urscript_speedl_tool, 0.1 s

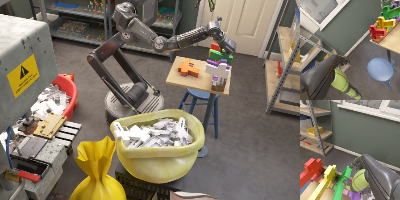R 479 775 1356, 9 90 42, 96 3 -27, 25, tips 16 20 124, 16 73 125, 6 45 62, -10 43 56, -22 42 51. L 416 714 1863, 0 100 0, -88 0 48, 96, tips 15 12 123, 21 -106 124, 4 -106 125, -13 -107 122, -28 -104 102. Base. Camera 975, 3 65 76, 100 -4 0

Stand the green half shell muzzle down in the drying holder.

speedl(in_tool([-0.011, 0.001, 0.000, -0.05, 0.04, -0.03]), a=5) # right
rq_move(230) # right
set_thumb([0.000, 0.000, 0.000]) # right
set_index([0.000, 0.000, 0.000]) # right
set_middle([0.000, 0.000, 0.000]) # right
set_ring([0.000, 0.000, 0.000]) # right
set_little([0.000, 0.000, 0.000]) # right
speedl(in_tool([0.000, 0.000, 0.000, 0.00, 0.00, 0.00]), a=5) # left
rq_move(0) # left
set_thumb([0.000, 0.000, 0.000]) # left
set_index([0.000, 0.000, 0.000]) # left
set_middle([0.000, 0.000, 0.000]) # left
set_ring([0.000, 0.000, 0.000]) # left
set_little([0.000, 0.000, 0.000]) # left
set_base([0.000, 0.000, 0.00])
